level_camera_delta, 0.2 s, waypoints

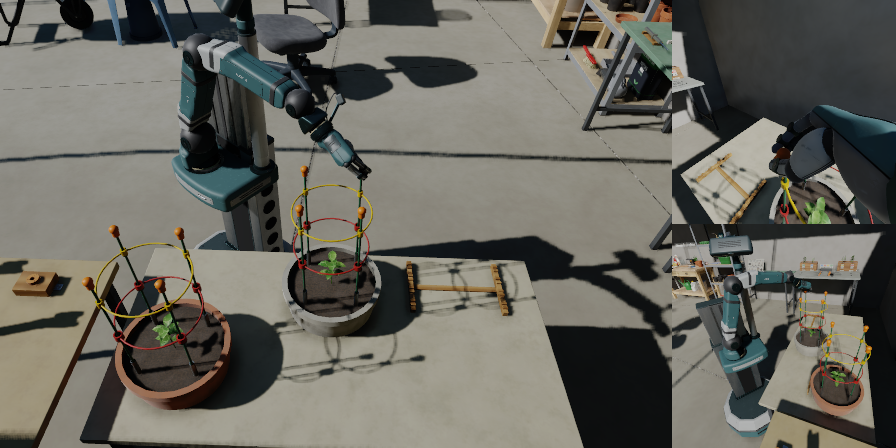R 89 792 980, 64 76 13, 23 -3 -97, 7, tips 15 33 124, 23 54 124, 7 56 124. Base. Camera 1911, 1 71 70, 100 -2 0

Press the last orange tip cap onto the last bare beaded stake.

R500506501500500500493t499510498i499499500m499494497 B500500500
